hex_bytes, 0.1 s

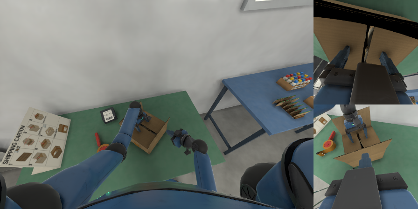R 76 697 309, -58 56 59, 71 0 70, 0. L -110 842 434, 15 98 -11, 58 0 82, 94. Base. Camera 978, 0 79 61, 100 0 0

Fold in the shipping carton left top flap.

7C97F3829800800800FFE800800800800800800000800800800
